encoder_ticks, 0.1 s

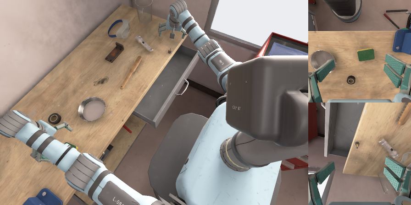R joints 44 45 64 23 -95 47, 468 -576 1046, 24 -28 -93, 92 36 13, 120. L joints 69 0 46 0 -115 0, 552 212 1082, 0 0 -100, 0 100 0, 120. Torso joints 446. Camera 121 132 1741, 27 -36 -89, -85 -52 -4
2553,2561,2772,2312,970,2586,120,2835,2047,2570,2045,739,2048,120,446

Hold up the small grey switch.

2564,2561,2768,2309,962,2581,120,2846,2046,2560,2045,737,2048,120,423
